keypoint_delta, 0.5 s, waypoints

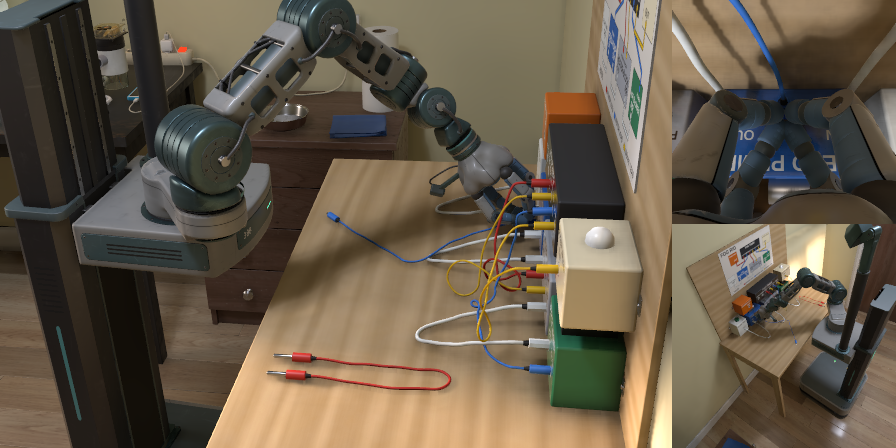R 311 719 1375, 64 75 -13, 66 -46 59, 4, tips 0 -13 156, 14 0 156, 0 10 154, -8 0 154. Base. Camera 1551, -2 47 88, 100 5 0

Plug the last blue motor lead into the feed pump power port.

R499510500530473497521474493t500526482i462500469m500467474r532500473
